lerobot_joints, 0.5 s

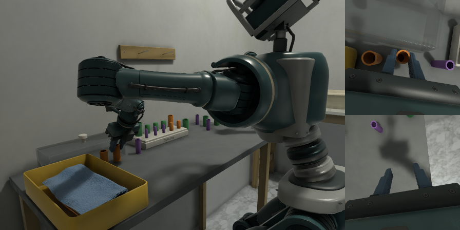R joints -4 91 26 127 -85 95 38, 352 -370 183, 24 0 -97, 1 -100 0, 47. L joints 109 65 -123 119 -124 55 68, 501 289 57, 56 1 -83, 1 -100 0, 27. Torso joints 288. Base. Camera -237 741 345, 68 -70 -20, -72 -69 -2
{"right_j1.pos": -4.2, "right_j2.pos": 91.0, "right_j3.pos": 25.9, "right_j4.pos": 127.5, "right_j5.pos": -84.6, "right_j6.pos": 95.3, "right_j7.pos": 37.6, "right_grip.pos": 43, "left_j1.pos": 108.7, "left_j2.pos": 64.7, "left_j3.pos": -122.9, "left_j4.pos": 119.3, "left_j5.pos": -124.2, "left_j6.pos": 55.1, "left_j7.pos": 68.5, "left_grip.pos": 25, "t1.pos": 287.5, "forward.pos": 0.0, "left.pos": 0.0, "turn_left.pos": 0.0}

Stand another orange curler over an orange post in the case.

{"right_j1.pos": -4.2, "right_j2.pos": 91.0, "right_j3.pos": 25.9, "right_j4.pos": 127.5, "right_j5.pos": -84.6, "right_j6.pos": 95.3, "right_j7.pos": 37.6, "right_grip.pos": 43, "left_j1.pos": 111.2, "left_j2.pos": 65.5, "left_j3.pos": -121.2, "left_j4.pos": 119.9, "left_j5.pos": -120.3, "left_j6.pos": 57.5, "left_j7.pos": 65.8, "left_grip.pos": 21, "t1.pos": 287.5, "forward.pos": -0.2, "left.pos": 0.2, "turn_left.pos": 0.0}
